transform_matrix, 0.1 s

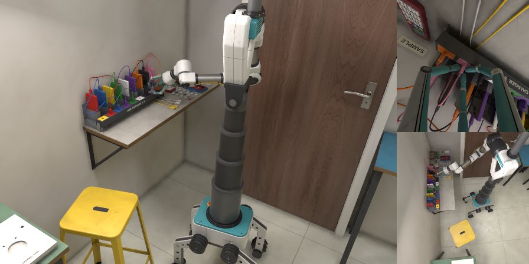R 584 -331 900, 76 -17 -62, 18 98 -4, 14, tips 0 -14 198, 6 9 197, -11 8 198. Base. Camera -279 1321 1737, 27 -81 -52, -94 -34 4
matrix: -0.621 0.182 0.762 0.584 0.081 0.982 -0.168 -0.331 -0.780 -0.042 -0.625 0.900; gripper: 0.014; thumb: 0.000 -0.014 0.198; index: 0.006 0.009 0.197; middle: -0.011 0.008 0.198
base: 0.000 0.000 0.000

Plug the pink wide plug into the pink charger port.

matrix: -0.621 0.182 0.762 0.584 0.081 0.982 -0.168 -0.330 -0.779 -0.042 -0.625 0.901; gripper: 0.019; thumb: 0.000 -0.016 0.199; index: 0.013 0.009 0.199; middle: -0.014 0.008 0.198
